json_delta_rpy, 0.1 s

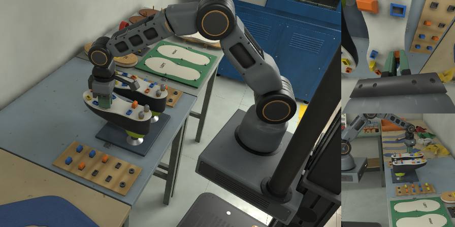R 527 226 169, -1 0 -100, -49 87 0, 11. Base. Camera -41 811 830, 36 -67 -65, -83 -55 10

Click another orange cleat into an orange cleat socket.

{"arm": {"rotation": {"roll": -0.1, "pitch": 0.2, "yaw": 0.1}, "grip": 0.28}}
